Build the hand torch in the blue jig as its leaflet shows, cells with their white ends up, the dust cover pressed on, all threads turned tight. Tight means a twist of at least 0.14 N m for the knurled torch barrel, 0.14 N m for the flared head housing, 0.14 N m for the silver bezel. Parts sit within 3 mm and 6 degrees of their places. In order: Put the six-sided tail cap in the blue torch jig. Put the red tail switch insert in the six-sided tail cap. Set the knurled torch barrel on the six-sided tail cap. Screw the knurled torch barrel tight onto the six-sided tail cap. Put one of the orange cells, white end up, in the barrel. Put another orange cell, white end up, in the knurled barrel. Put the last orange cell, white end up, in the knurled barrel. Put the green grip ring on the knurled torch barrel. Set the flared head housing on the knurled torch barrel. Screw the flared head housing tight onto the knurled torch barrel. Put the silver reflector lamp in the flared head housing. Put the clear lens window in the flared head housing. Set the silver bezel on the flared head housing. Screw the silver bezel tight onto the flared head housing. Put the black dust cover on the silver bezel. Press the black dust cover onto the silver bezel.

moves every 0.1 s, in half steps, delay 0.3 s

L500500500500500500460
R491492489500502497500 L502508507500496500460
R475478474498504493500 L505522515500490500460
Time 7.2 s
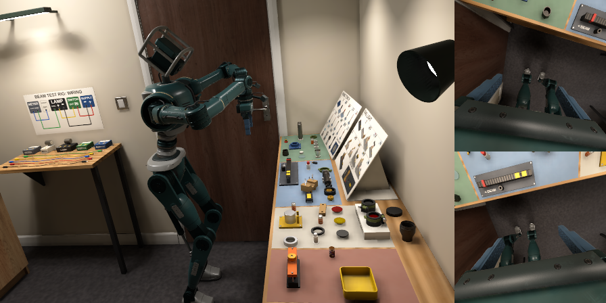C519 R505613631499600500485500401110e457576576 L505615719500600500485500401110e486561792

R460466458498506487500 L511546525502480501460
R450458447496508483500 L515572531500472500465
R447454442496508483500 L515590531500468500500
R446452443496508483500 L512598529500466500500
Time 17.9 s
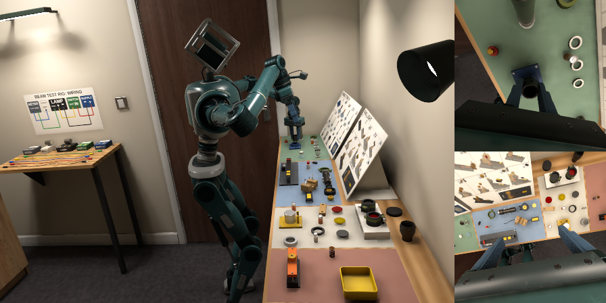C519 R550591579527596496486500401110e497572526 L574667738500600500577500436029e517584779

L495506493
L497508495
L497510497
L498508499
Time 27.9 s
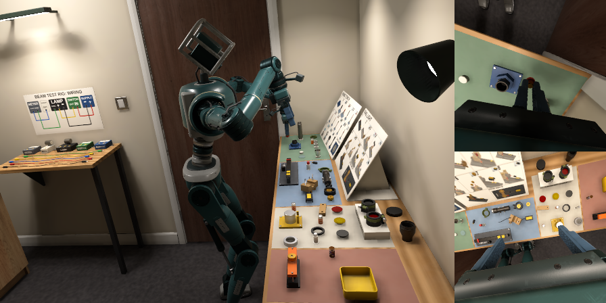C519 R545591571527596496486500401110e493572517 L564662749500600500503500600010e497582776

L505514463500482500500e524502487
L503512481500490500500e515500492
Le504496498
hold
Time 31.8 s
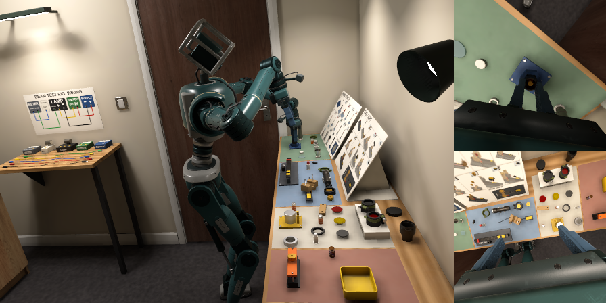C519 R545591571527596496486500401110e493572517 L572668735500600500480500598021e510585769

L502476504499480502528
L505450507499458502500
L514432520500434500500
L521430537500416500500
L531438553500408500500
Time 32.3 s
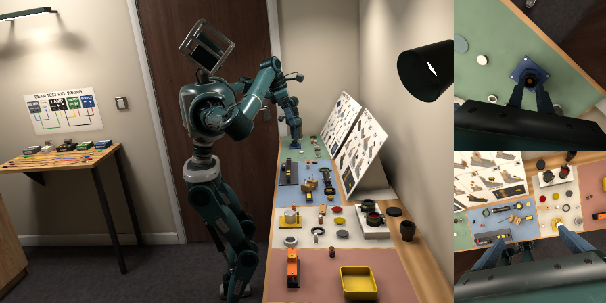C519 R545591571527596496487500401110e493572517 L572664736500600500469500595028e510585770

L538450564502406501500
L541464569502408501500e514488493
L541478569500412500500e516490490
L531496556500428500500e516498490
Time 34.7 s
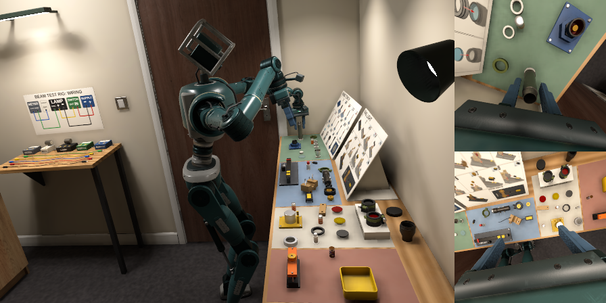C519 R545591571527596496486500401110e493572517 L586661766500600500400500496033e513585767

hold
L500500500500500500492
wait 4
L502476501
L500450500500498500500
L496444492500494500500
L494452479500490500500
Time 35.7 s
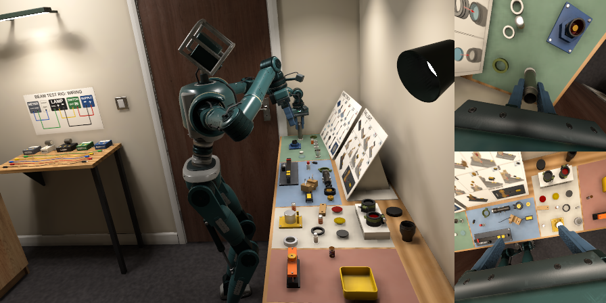C519 R545591571527596496486500401110e493572517 L586661766500600500400500496024e513585767

L486460454500482500500
L477468428500476500500
L472480413500472500500
L470490409499470502500e497488500
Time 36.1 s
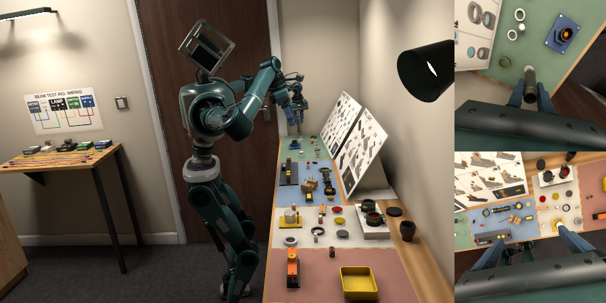C519 R545591571527596496486500401110e493572517 L585650764500600500400500492024e511581769

L468500408499470502500e505492497
L470508412500472500500e511498493
L477516431500478500500e512502492
L485520456497484500500
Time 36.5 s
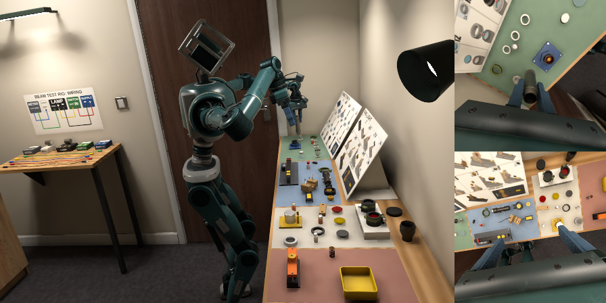C519 R545591571527596496486500401110e493572517 L579646746500600500404500472024e509578770

L493514478497490500500
hold
hold
hold
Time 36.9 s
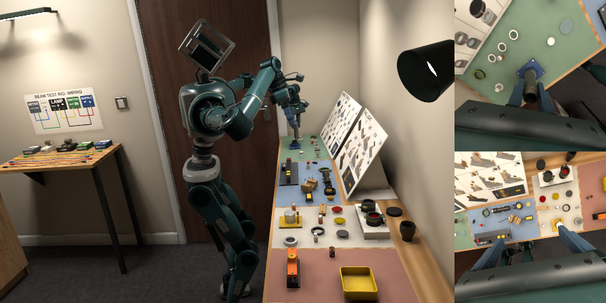C519 R545591571527596496486500401110e493572517 L574649731500600500410500456024e511578769

L499500504
L496500507
L495500509
L495500509
L497502510502500501500
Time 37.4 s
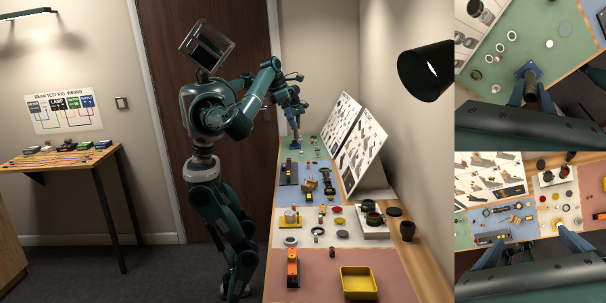C519 R545591571527596496486500401110e493572517 L574649730500600499411500455024e511579769

L495502512
L494502510
L494502510
L496504507
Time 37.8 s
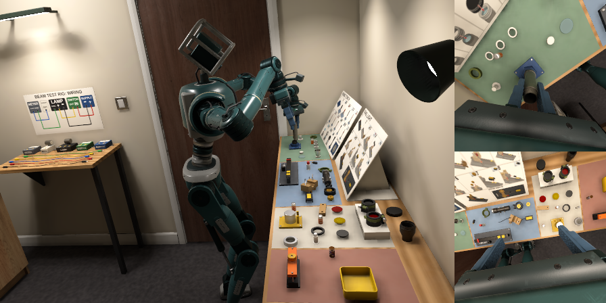C519 R545591571527596496486500401110e493572517 L573649733500600500411500455024e509579770

L499504504
L499506502
L499508502
L499508502
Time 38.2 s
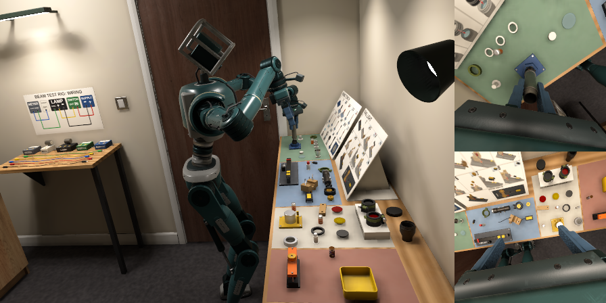C519 R545591571527596496487500401110e493572517 L572650735500600500411500455024e508579771

L500508500
L500508500
L500510500
L500510500
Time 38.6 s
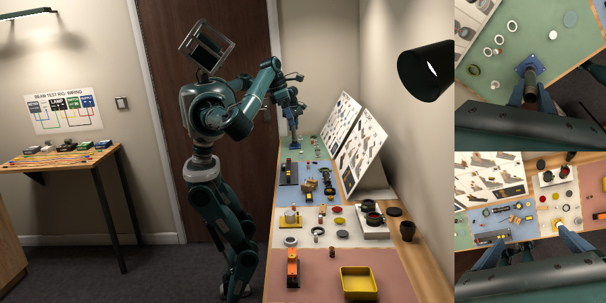C519 R545591571527596496486500401110e493572517 L572652735499600500411500455024e508580771

L500508500
L500500500
hold
hold
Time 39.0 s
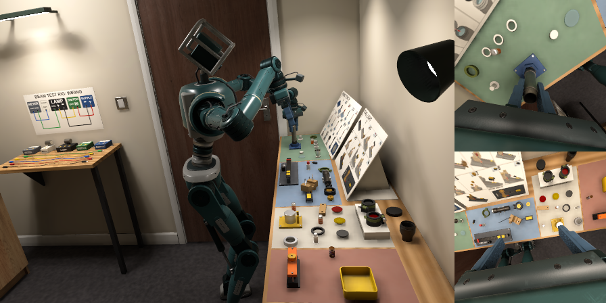C519 R545591571527596496487500401110e493572517 L572653735500600500411500455024e508580771

hold
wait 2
L500500500500528500500
L500500500500558500500
L500500500500580500500
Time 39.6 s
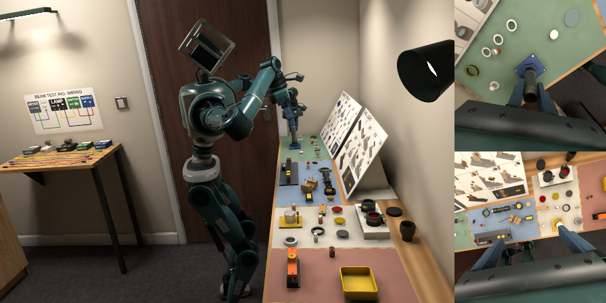C519 R545591571527596496486500401110e493572517 L572653735500600500411500455024e508580771

L500500500500596500500
L500500500500604500500
L500500500500604500500e504496498
L500500500500604500500
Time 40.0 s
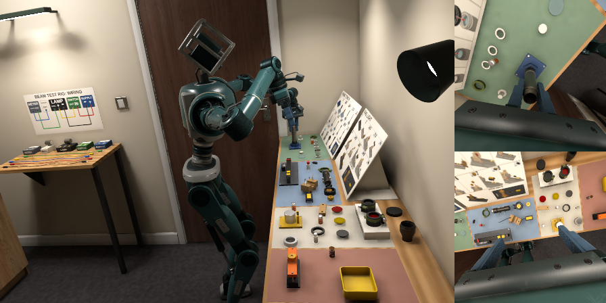C519 R545591571527596496486500401110e493572517 L572653735500600500400500490024e508581771

L500500500500604500500
L500500500500604500500
L501500498499604502500
L501500498499606502500e504496498
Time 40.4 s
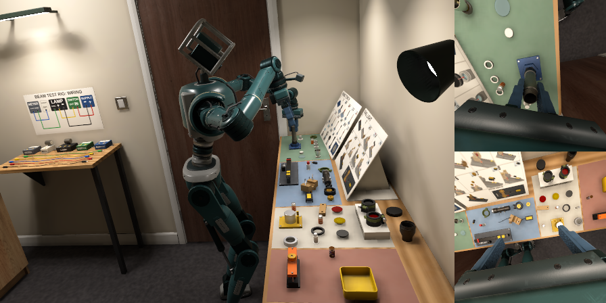C519 R545591571527596496487500401110e493572517 L572654735500600500423500563024e508580771

L500500500498606499500
L500500500498604499500
L501500498499604502500
L501500498499604502500
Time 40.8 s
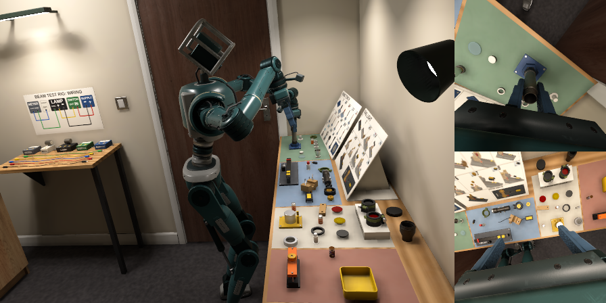C519 R545591571527596496487500401110e493572517 L572654735499600501490499600024e508580771

L500500500498604499500e499498502
L500500500498606499500
L501500498497606500500
L501500498499604502500
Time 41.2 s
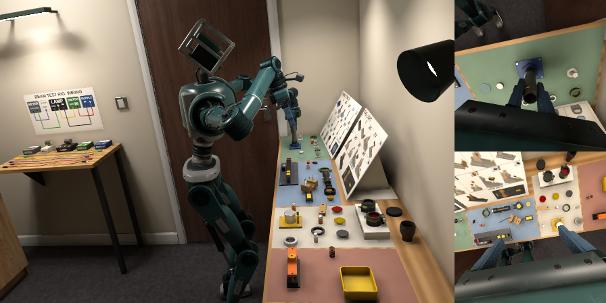C519 R545591571527596496486500401110e493572517 L572654735499600501564500577024e508581771

L501500498500604500500e504496498
L500500500498606499500
L500500500497606500500
L500500500500604500500
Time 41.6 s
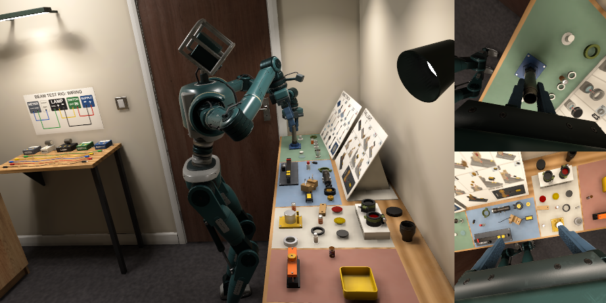C519 R545591571527596496486500401110e493572517 L572654735500600500600500509024e508581771

L500500497500604500500
L500500500500604500500e503494500
L500500500499602502500
L500500500499586502500
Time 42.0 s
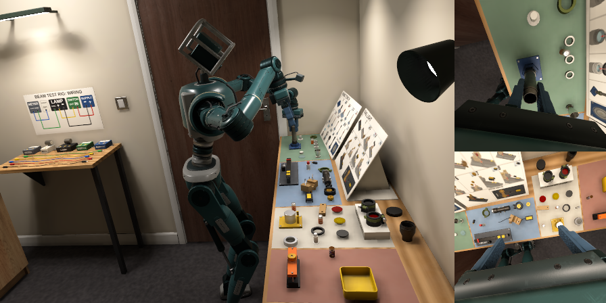C519 R545591571527596496487500401110e493572517 L572654735500600500576500435024e508581771

L500500500500566500500
L500500500500536500500
L500500500500512500500
hold
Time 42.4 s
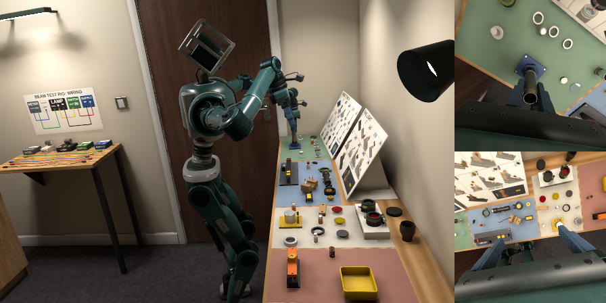C519 R545591571527596496486500401110e493572517 L572654735500600500514500401024e508580771

hold
L500500500500500500510
L500500500500500500509
hold
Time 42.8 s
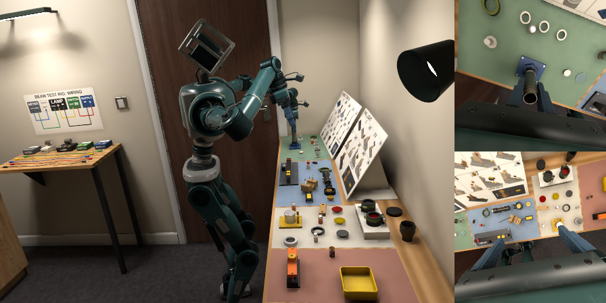C519 R545591571527596496486500401110e493572517 L572654735500600500497500400024e508580771

hold
L500500500500486500500
L500500500500460500500
L500500500500434500500
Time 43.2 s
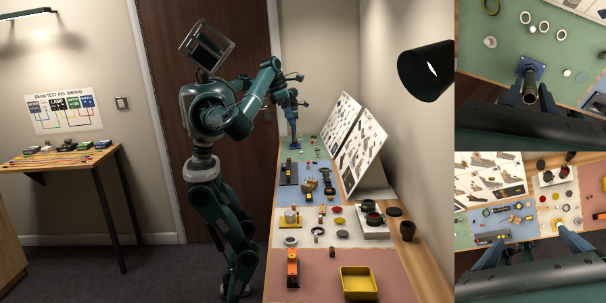C519 R545591571527596496486500401110e493572517 L572654735500600500497500400034e508580771

L500502500500412500500
L500500500500402500500e499496502
L500500500500400500500
L500500500500400500500
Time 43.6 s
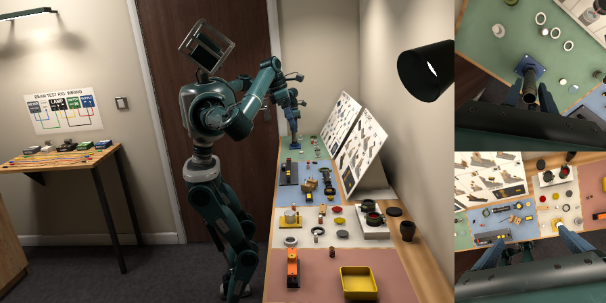C519 R545591571527596496487500401110e493572517 L572654735500600500533500406033e508580771

L500500500500398500500
L500500500501398498500
L500500500501398498500e503494500
L500500500500398500500
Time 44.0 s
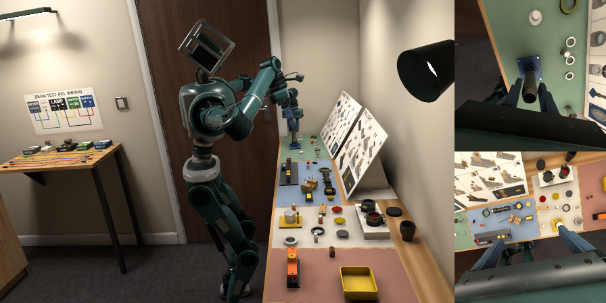C519 R545591571527596496487500401110e493572517 L572654735500600500589500454033e508580771

L500498500500400500500
L500500500500400500500
L500500500500398500500
L500500500500398500500
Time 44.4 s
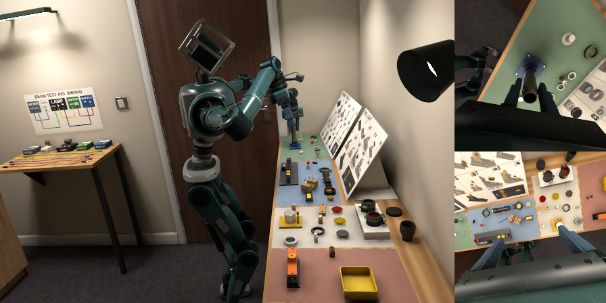C519 R545591571527596496486500401110e493572517 L572654735500600500596500529033e508580771

L500500500500400500500e503494500
L500500500500400500500
L500500500502398501500
L500500500502398501500
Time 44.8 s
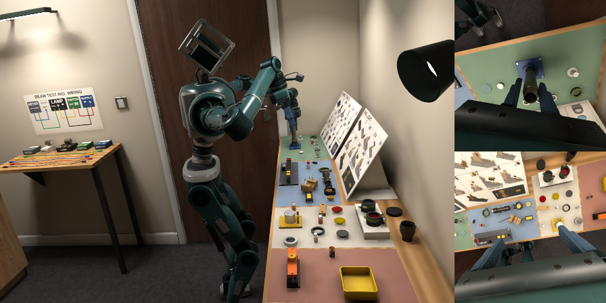C519 R545591571527596496486500401110e493572517 L572654735500600500549500587033e508581771

L500500500501400498500
L500500500501400498500
L500500500500398500500
L500500500500398500500e504496498
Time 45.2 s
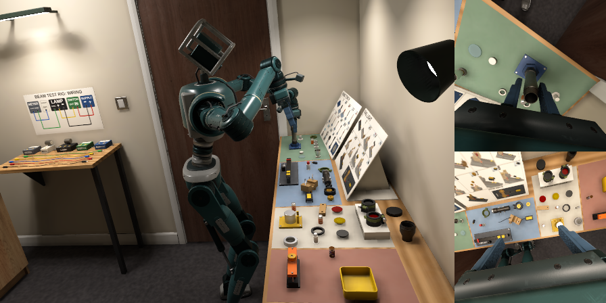C519 R545591571527596496486500401110e493572517 L572654735500600500475500597033e508580771

L500500500500398500500
L501500498500412500500
L499502502500436500500
L500500500500462500500
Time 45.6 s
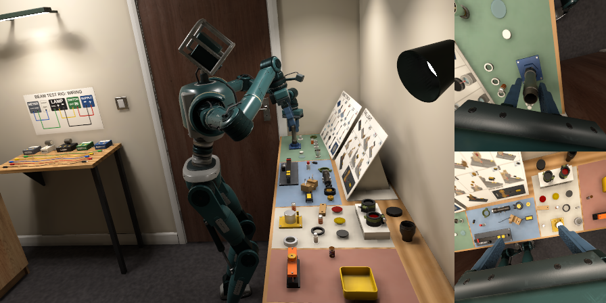C519 R545591571527596496487500401110e493572517 L572654735500600500415500553033e508581771

hold
hold
hold
L500500500500500500484
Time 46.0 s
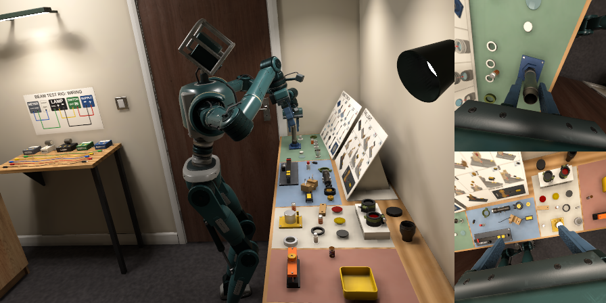C519 R545591571527596496487500401110e493572517 L572654735500600500401500513033e508581771

hold
hold
hold
L500500500500516500500
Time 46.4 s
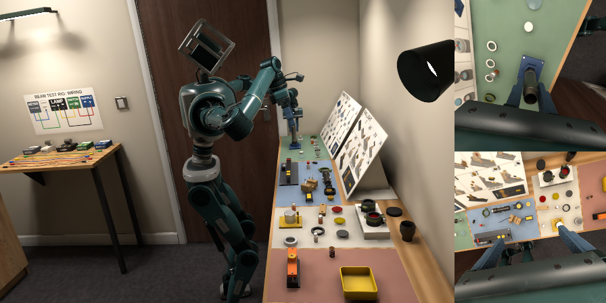C519 R545591571527596496486500401110e493572517 L572654735500600500401500513025e508581771

L500500500500540500492
L500500500500568500500
L500500500500592500500e503492500
L500500500500606500500
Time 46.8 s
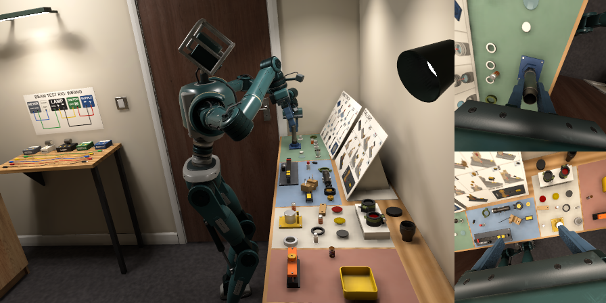C519 R545591571527596496486500401110e493572517 L572654735500600500402500522025e508581771

L500500500500610500500
L502500501500610500500
L502500501498610499500
L502500501498610499500
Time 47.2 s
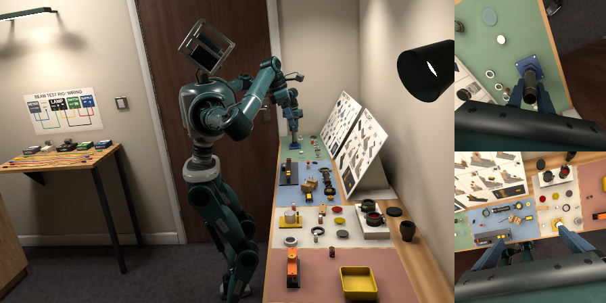C519 R545591571527596496486500401110e493572517 L572654735500600500440500580025e508580771

L501500498498610499500
L501500498500608500500e504494498
L501500498500610500500
L501500498498610499500
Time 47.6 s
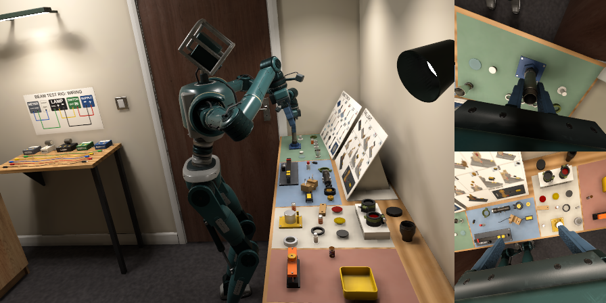C519 R545591571527596496486500401110e493572517 L572654735499600500518500598025e508581771

L501500498498610499500
L501500498497610500500
L501500498497610500500e499496502
L501500498498610499500
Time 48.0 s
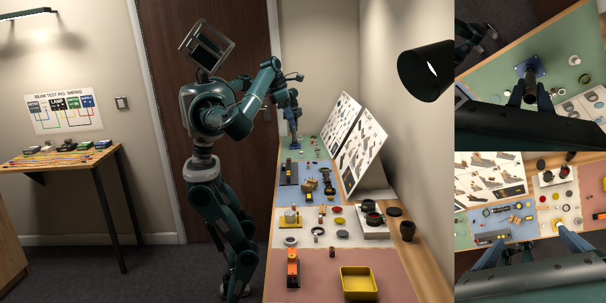C519 R545591571527596496487500401110e493572517 L572654735500600501584500554025e508580771

L501500498498610499500
L500500500499608502500
L500500500499608502500
L500500500498610499500e499498502
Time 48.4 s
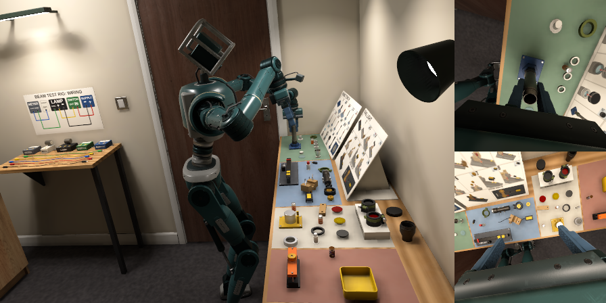C519 R545591571527596496486500401110e493572517 L572654735500600501597500474025e508580771

L500500500498610499500
L501500498500598500500
L501500498500580500500
L500500500500552500500
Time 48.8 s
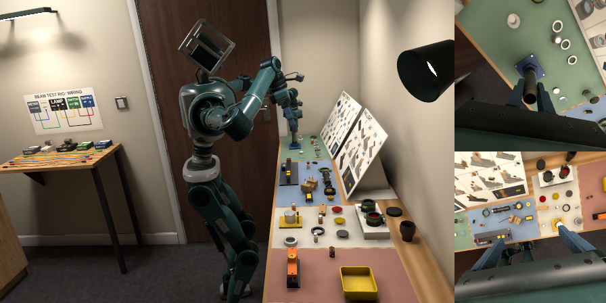C519 R545591571527596496486500401110e493572517 L572654735500600500547500412025e508580771

L500500500498522499500
hold
hold
L501500498500500500510
